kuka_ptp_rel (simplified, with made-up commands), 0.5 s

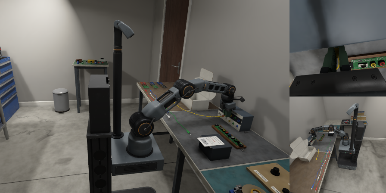R joints -10 46 55 -2 66 9, 682 102 79, 23 1 -97, 3 -100 0, 10. Torso joints 393. Base. Camera -145 -886 598, 22 91 -35, 98 -21 6

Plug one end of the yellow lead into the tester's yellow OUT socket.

PTP_REL {A1 0.18, A2 3.83, A3 -6.41, A4 0.09, A5 2.67, A6 -0.29}
GRIP(0.3)
SET_base({forward -0.3, left 0.0, turn_left 0.04})
